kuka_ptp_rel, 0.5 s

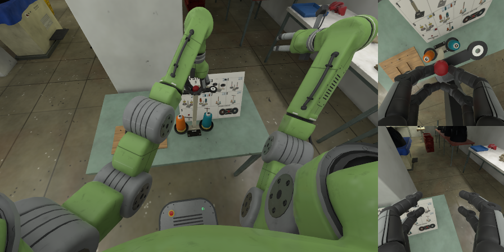R joints 34 0 90 48 49 -98 105, 622 -470 530, 83 -18 -53, -21 -98 0, 71, tips 19 -43 146, 18 44 146, -18 44 147, -18 -44 147. L joints -31 43 62 8 61 -150 157, 565 -93 386, 0 0 -100, -43 -90 0, 23, tips 19 19 146, 18 -20 146, -18 -6 142, -18 5 141. Torso joints 768. Base. Camera 103 -11 841, 53 -6 -85, -12 -99 0

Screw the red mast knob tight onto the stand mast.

R: PTP_REL {A1 0.01, A2 -0.01, A3 -0.07, A4 0.01, A5 -0.03, A6 0.08, A7 -0.06}
R: GRIP(71.1)
L: PTP_REL {A1 1.46, A2 1.76, A3 -8.43, A4 9.38, A5 6.11, A6 -7.48, A7 -50.41}
L: GRIP(7.7)
L: SET_thumb({thumb_x 0.0, thumb_y 1.2, thumb_z 1.1})
L: SET_index({index_x 0.0, index_y -2.8, index_z 2.0})
L: SET_middle({middle_x 0.0, middle_y -1.1, middle_z 0.2})
L: SET_ring({ring_x 0.0, ring_y 1.0, ring_z 1.1})
